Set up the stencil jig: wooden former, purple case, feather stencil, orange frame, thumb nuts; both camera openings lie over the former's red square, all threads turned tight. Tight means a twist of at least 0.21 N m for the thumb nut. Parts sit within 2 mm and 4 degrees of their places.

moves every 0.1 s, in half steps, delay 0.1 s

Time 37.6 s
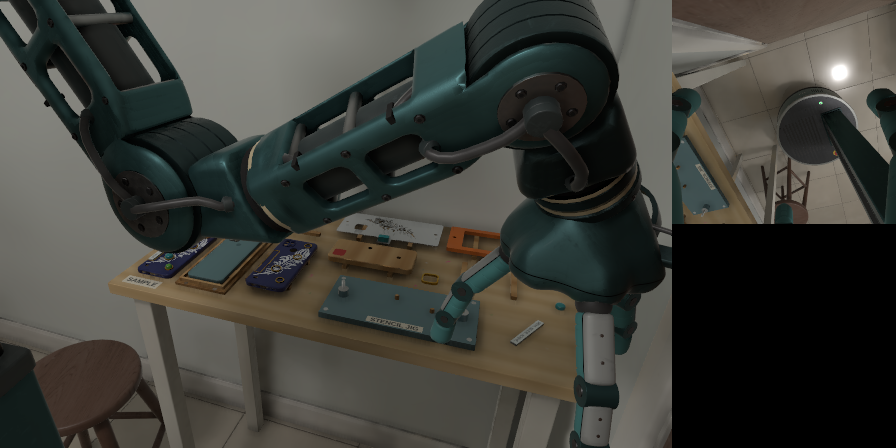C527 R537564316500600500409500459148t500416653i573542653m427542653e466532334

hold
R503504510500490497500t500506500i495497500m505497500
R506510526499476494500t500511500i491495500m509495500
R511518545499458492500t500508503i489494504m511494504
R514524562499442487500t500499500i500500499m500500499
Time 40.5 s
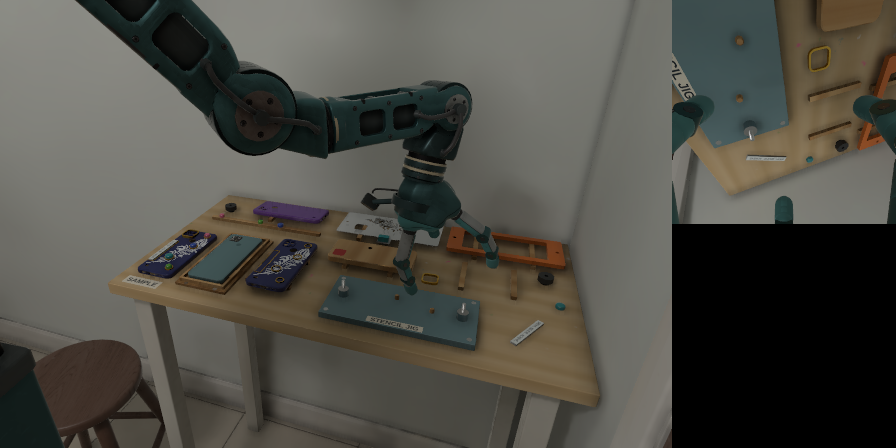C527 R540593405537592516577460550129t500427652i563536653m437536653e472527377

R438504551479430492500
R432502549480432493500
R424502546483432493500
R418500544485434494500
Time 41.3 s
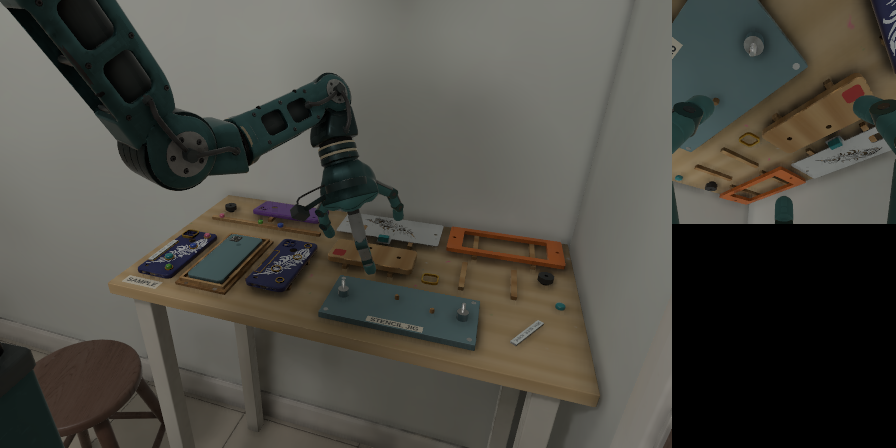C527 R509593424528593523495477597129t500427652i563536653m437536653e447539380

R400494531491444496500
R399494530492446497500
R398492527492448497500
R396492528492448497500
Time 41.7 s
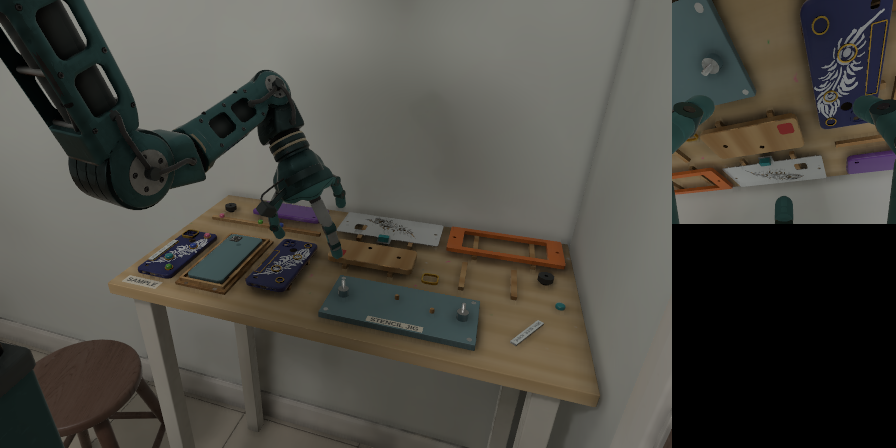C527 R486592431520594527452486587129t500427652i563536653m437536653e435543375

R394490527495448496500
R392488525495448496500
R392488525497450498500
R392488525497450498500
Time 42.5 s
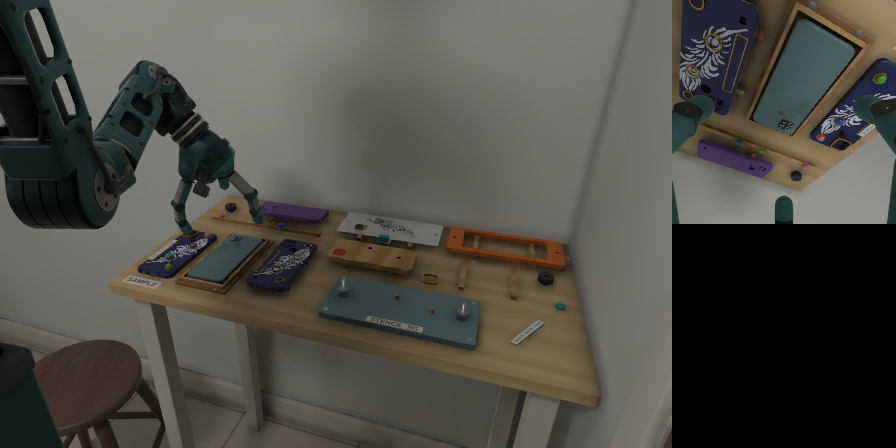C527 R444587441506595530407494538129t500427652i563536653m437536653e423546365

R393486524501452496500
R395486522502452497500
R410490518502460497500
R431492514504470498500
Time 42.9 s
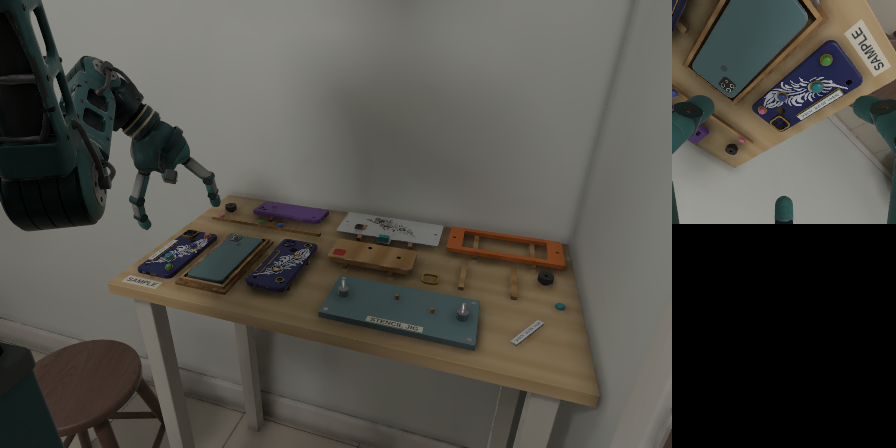C527 R421585445500595532400498504129t500427652i563536653m437536653e420546365

R460494508501482498500
R483496503
hold
hold
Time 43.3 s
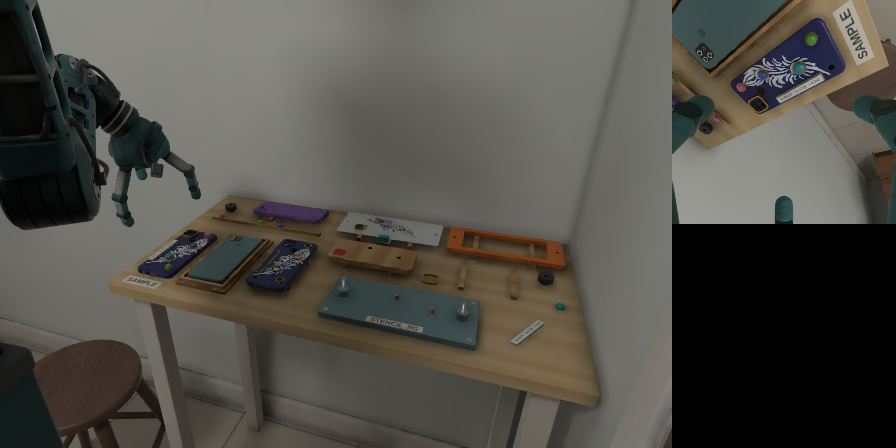C527 R411583447497594533401500490129t500427652i563536653m437536653e418546366

R502500501 B500500499
B501500494
B504500484
B507500471
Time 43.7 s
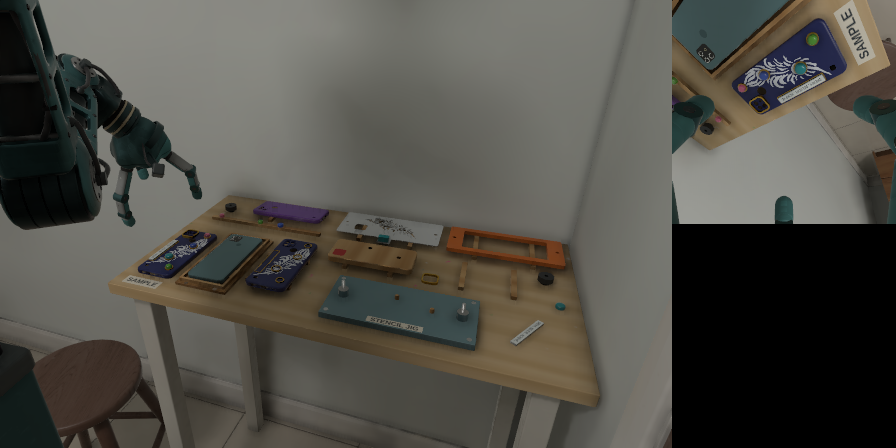C527 R413583447497594533400500491129t500427652i563536653m437536653e418545367

B509500460
R503502502 B511499450
B513499441
B515499433
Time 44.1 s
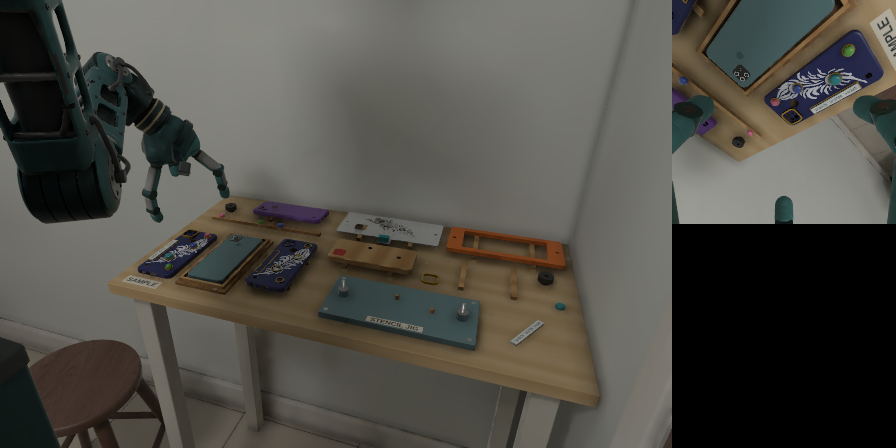C527 R427583451501594533400500503129t500427652i563536653m437536653e422545370

R503500500 B517499427
B518499422
B519499418
B519498416
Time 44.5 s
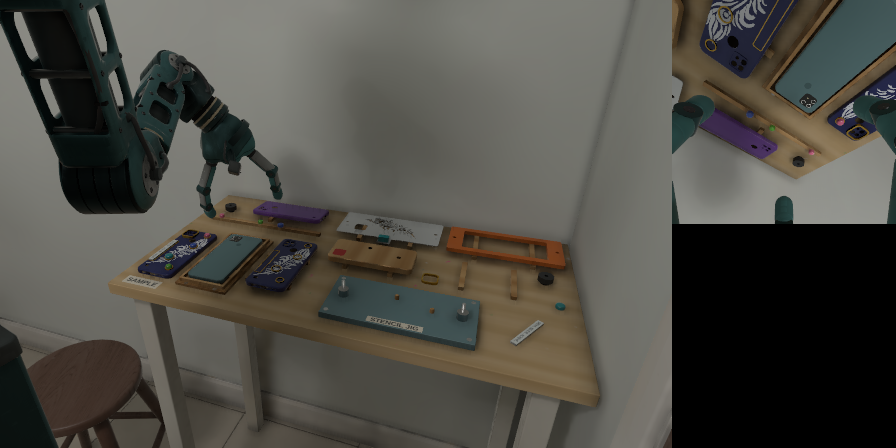C527 R454583453508594532403500523129t500427652i563536653m437536653e432546374

B519498415
B519498417
B518498421
B517499425
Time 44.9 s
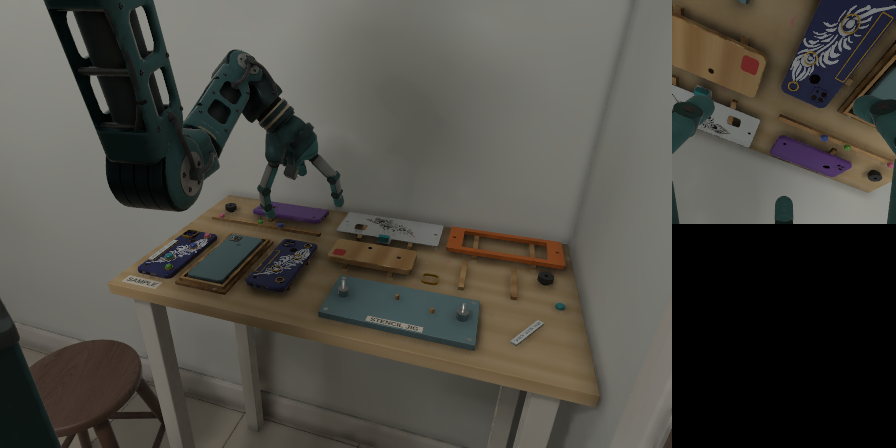C527 R484583448515594529411500546129t500427652i563536653m437536653e444546377

B516499431
B514499438
B512499446
B510499456
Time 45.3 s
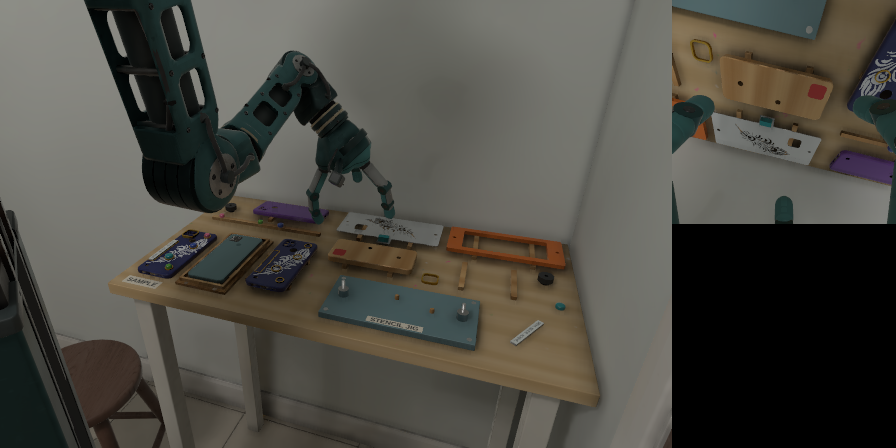C527 R507583439520594526422500562129t500427652i563536653m437536653e454546377

R497500500 B508499467
R497500500 B505500479
B502500490
R496498502
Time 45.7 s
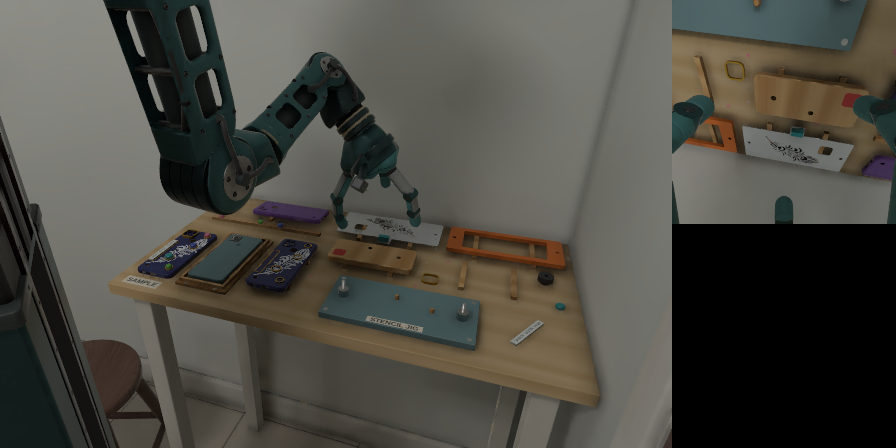C527 R516584434522594524427500569129t500427652i563536653m437536653e459546377

hold
hold
hold
hold
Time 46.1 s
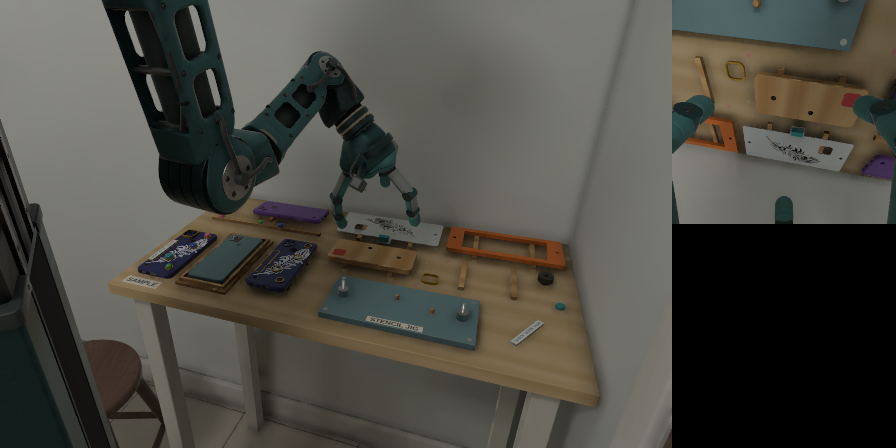C527 R516583434523594524427500569129t500427652i563536653m437536653e459545377

R499512509497484498500
R493526520493468492500t500506500i498499500m502499500
R489544529491448489500t500507500i496498500m504498500
R487554535489436485500
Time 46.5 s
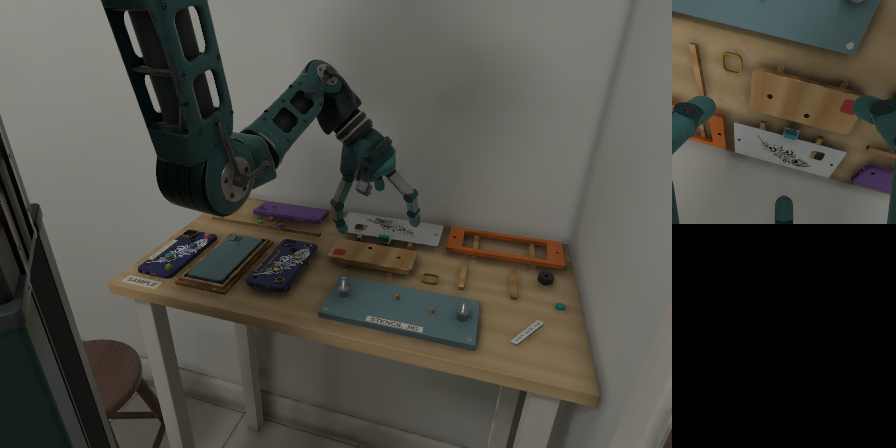C527 R516586436522595524421503561128t500428652i563536653m437536653e458546376

R484560538486430485500t500499500i499500500m501500500
R485560541483430490500t500506501i489494501m511494501
R488556541471434506500t500498500i498499500m502499500
R491548536460444518500t500504501i493496501m507496501
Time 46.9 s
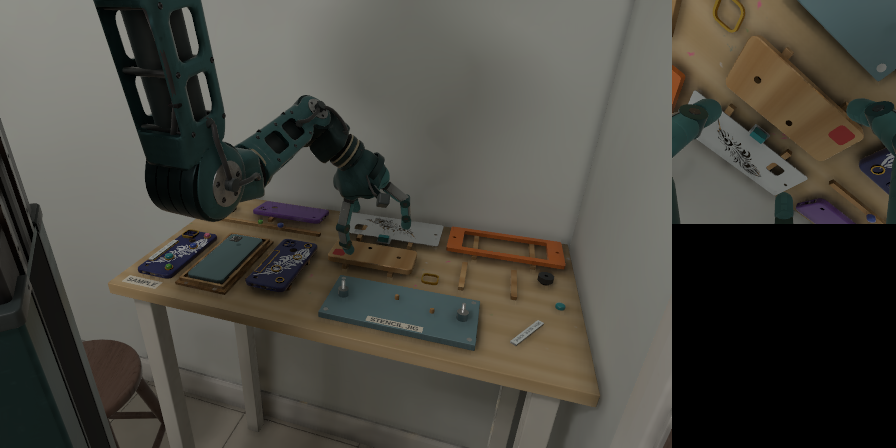C527 R512599444517596523402515511112t500435653i555532653m444532653e456546373

R496534529462458522500t500498499i503502499m497502499
R497524520471472519500
R499510509485486511500
hold
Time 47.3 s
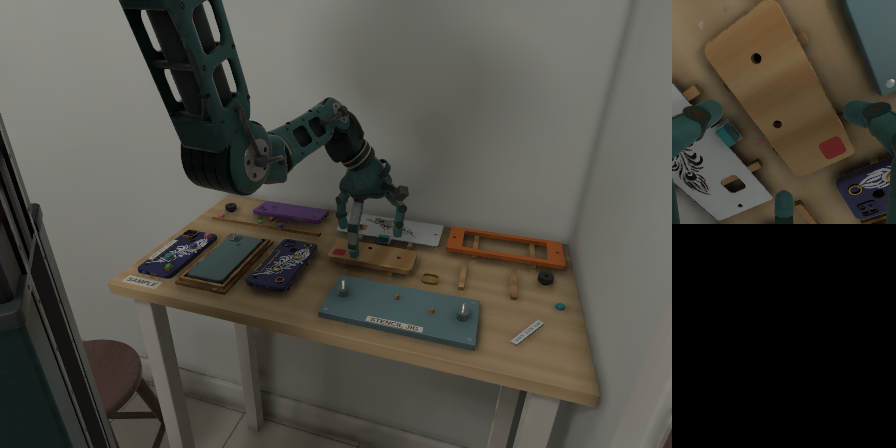C527 R511606449501600501402501482114t500434652i556533652m444533652e463543385

R498500496499500502500
hold
R500500500500500500500
R502502501
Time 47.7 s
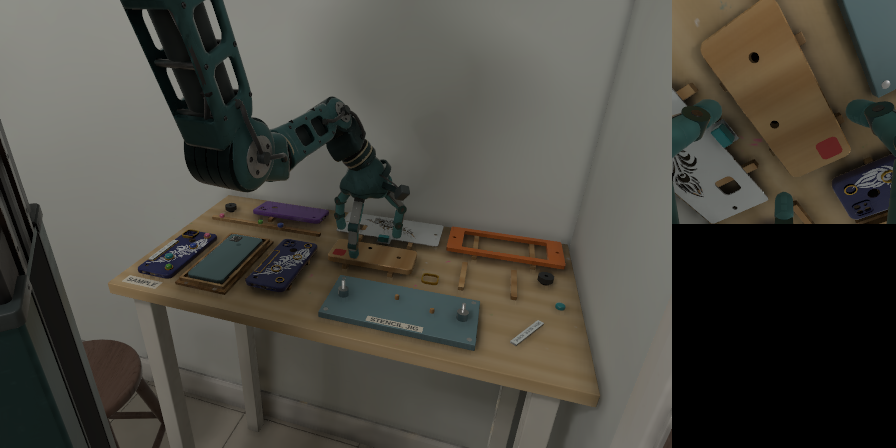C527 R510606449500600500402500481116t500434652i557533652m443533652e464543387

R500514500500498500500
R498528499t500505500i497498500m503498500
R497532498t500508500i495497500m505497500
R497528500t500506500i495497500m505497500
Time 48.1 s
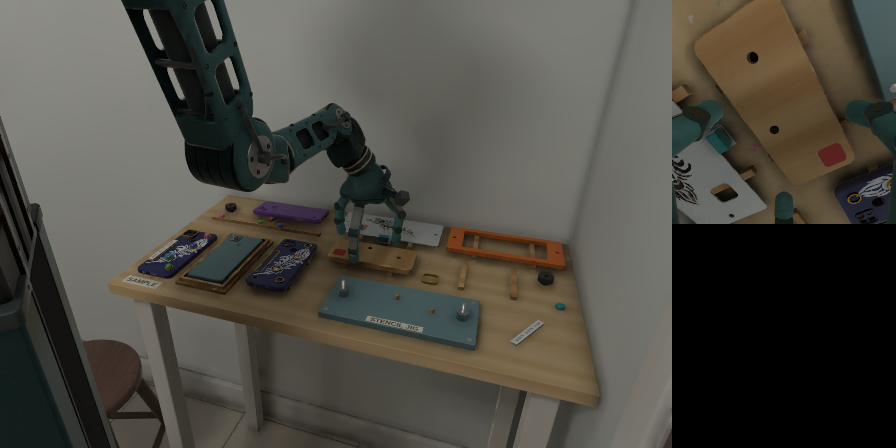C527 R510610449500600500402499480112t500436652i556532652m444532652e464543387

R499518502i495497500m505497500
Ri495497500m505497500
R500502500i495497500m505497500
Rt500502500i499500500m501500500
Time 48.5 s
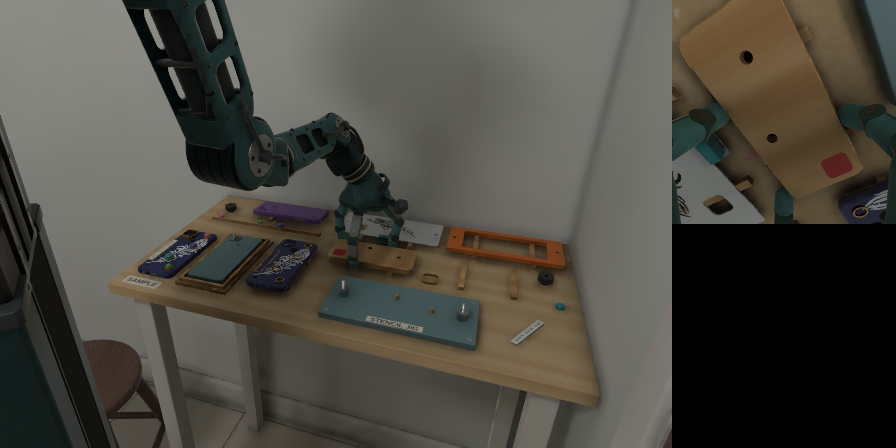C527 R510613449500600500402500480101t500440652i551529652m449529652e464543388

Rt500504500
hold
Rt500504500
hold
Rt500503500
Rt500500501i496498500m504498500
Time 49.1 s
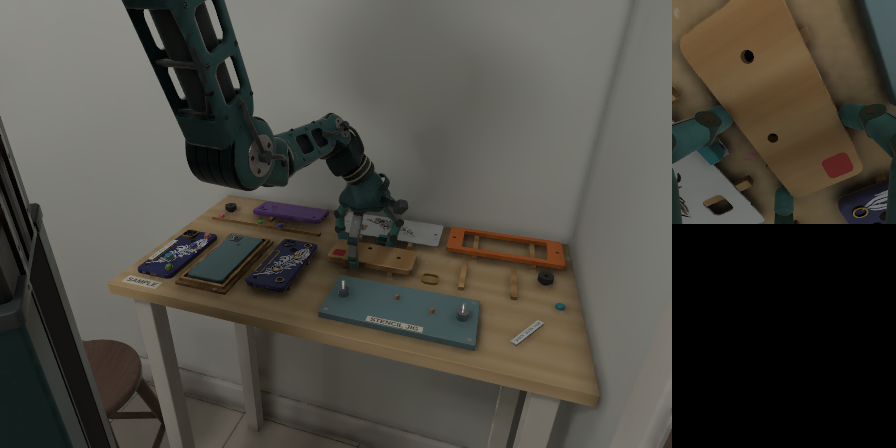C527 R510613449500600500402500480099t500444652i552530652m449529652e464543388

Rt500504500i490494500m509495500
Rt500508500i485491500m514492500
R500496500501502498500t500510499i484491499m514492499
R501476498
R502454494506500495500
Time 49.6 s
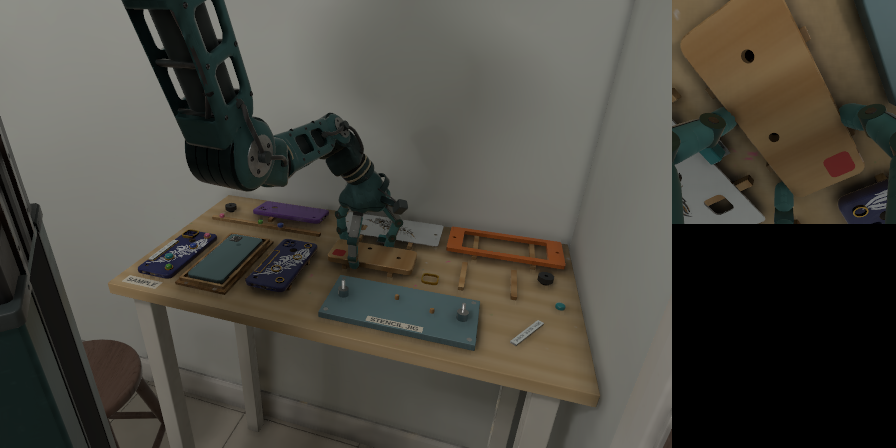C527 R510612449500600500402500481092t500448652i551530652m456526652e464543387

R505438479519500487500
R508432459532502476500t500505500
R516432437534504470500
R523440420528504471500
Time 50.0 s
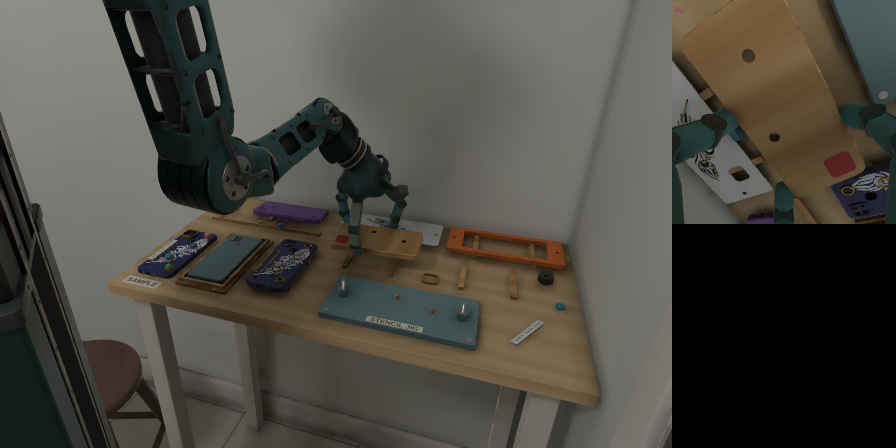C527 R512600444511598516402514483091t500449652i552530652m456525652e459546376

R530464408511504481500
R532490399495502494500
R525516402480500510500
R517532409471496523500
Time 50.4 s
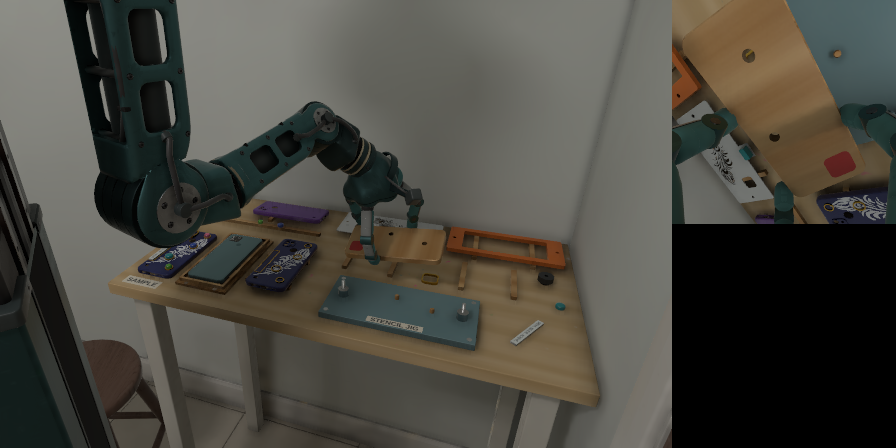C527 R518594425521596521404524486091t500449652i552530652m456525652e449546360

R508546424469494532500
R502554442472494532500
R501556468483496520500
R501550488
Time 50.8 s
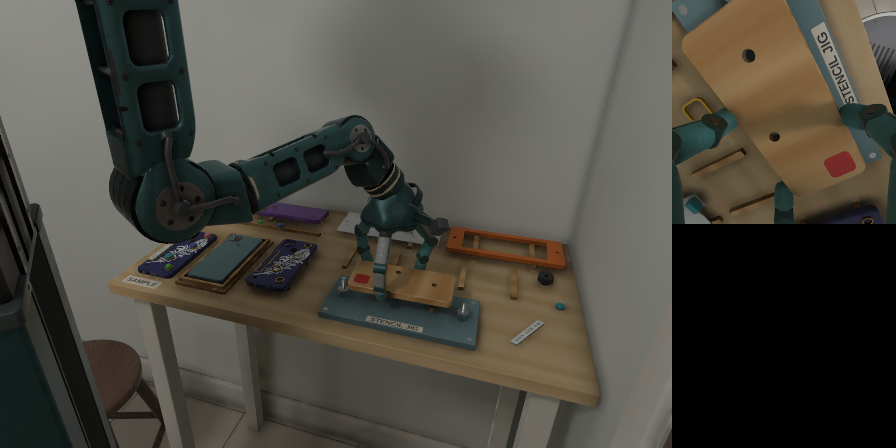C527 R519602411503600503402503480091t500449652i552530652m456525652e450546363

R500532497497500500500
hold
hold
hold
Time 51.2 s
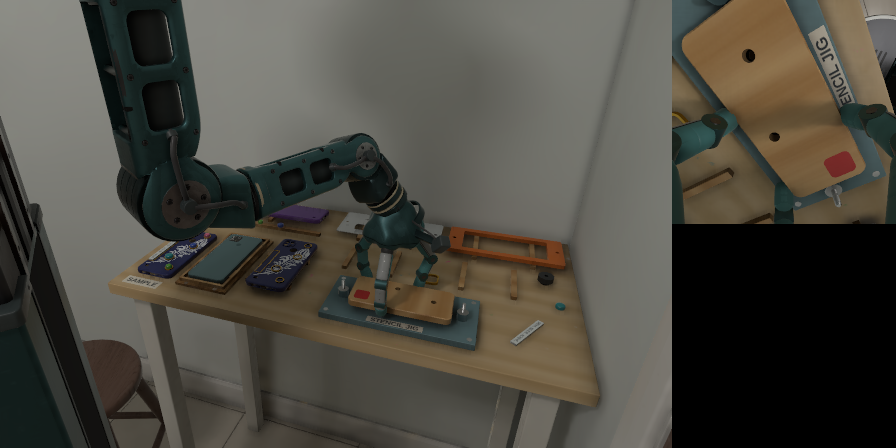C527 R519609409499600500402499479091t500449652i552530652m456525652e451547364

hold
R500498500500502497500
R500498503500504497500
R500504503
R499508502
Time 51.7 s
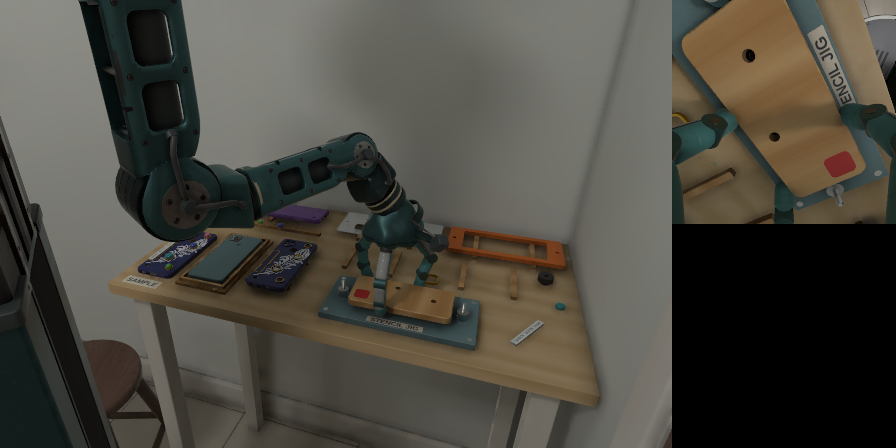C527 R519609410501600500402501481091t500449652i552530652m456525652e451547364

R500508500
R500506500
R500504500
R500504500
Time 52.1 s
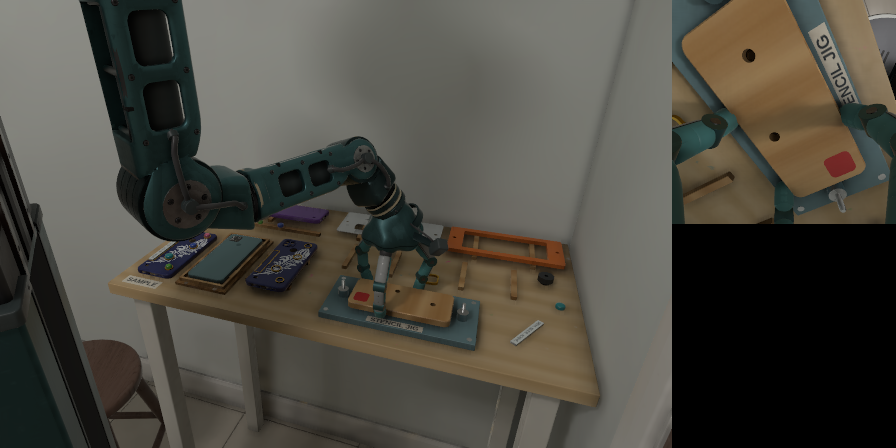C527 R519611410501600500402500481091t500449652i552530652m456525652e451547364

R500506500
R500506500
hold
hold
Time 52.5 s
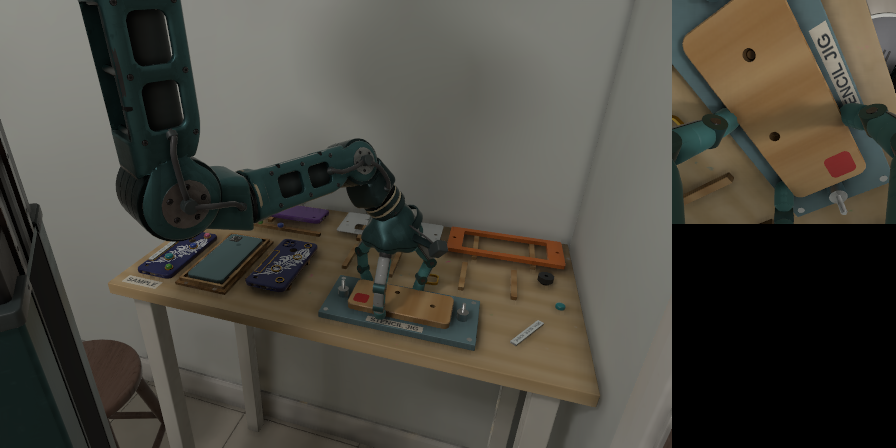C527 R519611410501600500402501481091t500449652i552530652m457525652e451547364

R502500501500500500500
hold
hold
hold
R500502500498500499500
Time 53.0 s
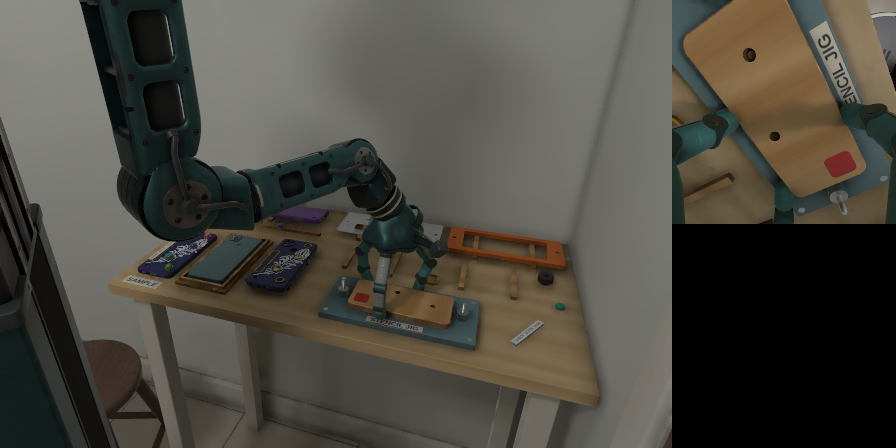C527 R519611410500600500402500481091t500449652i552530652m457525652e451547364

R500506500t500502500i486492500m505497500
Rt500494500i495497501m496502501
R500506500498502499500t500486500i503502501m488507501
Rt500485500i505503501m486508501
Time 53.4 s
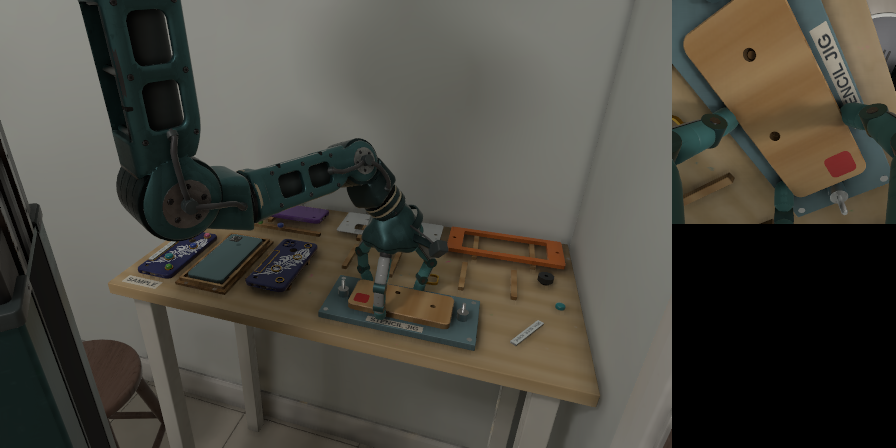C527 R519611410501600500402501481093t500446653i553530652m456525652e452547364

Rt500489500i505503500m484509500
Rt500496500i504503500m485509500
Rm488507499
R497506498i504502500m492505499
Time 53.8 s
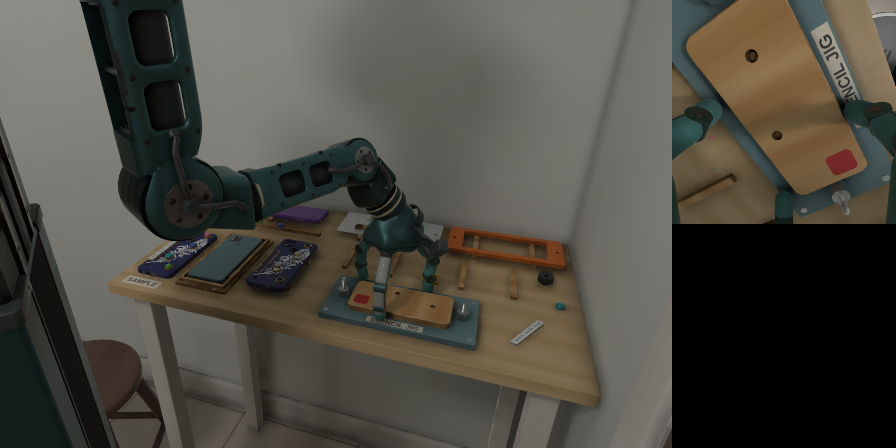C527 R519611410501600500402501482116t500433653i557533653m442534653e452547364

hold
R497502498t500498499i505503499m496502499
R497478500t500492500i511506499m493504499
R494450508505498496500t500489500i514508498m488507498
